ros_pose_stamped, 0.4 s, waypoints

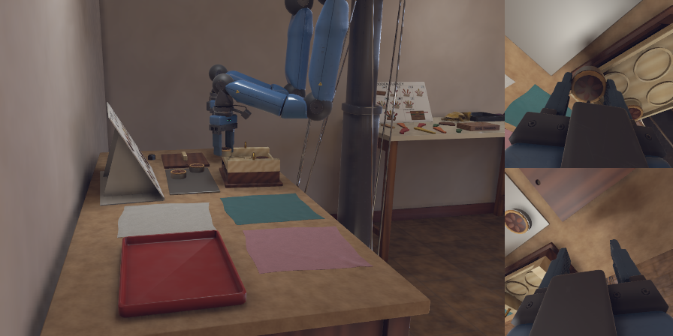R 400 -204 140, 0 0 -100, -31 -95 0, 66. L 406 101 119, 0 0 -100, -70 -71 0, 52. Base. Camera 546 1728 460, -14 -96 -24, -99 14 1
right_pose: {position: {x: 0.4002, y: -0.2036, z: 0.1405}, orientation: {x: 0.988, y: -0.155, z: 0.001, w: 0.002}}
right_gripper: {position: 0.0658}
left_pose: {position: {x: 0.4065, y: 0.1012, z: 0.1194}, orientation: {x: -0.925, y: 0.381, z: -0.001, w: 0.001}}
left_gripper: {position: 0.0523}
base: {forward: 0.0000, left: 0.0000, turn_left: 0.000}

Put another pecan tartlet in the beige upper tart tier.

right_pose: {position: {x: 0.4002, y: -0.2036, z: 0.1406}, orientation: {x: 0.989, y: -0.149, z: 0.002, w: -0.002}}
left_pose: {position: {x: 0.3640, y: 0.0845, z: 0.1180}, orientation: {x: -0.925, y: 0.379, z: -0.001, w: 0.001}}
left_gripper: {position: 0.0508}
base: {forward: 0.0003, left: -0.0002, turn_left: 0.000}
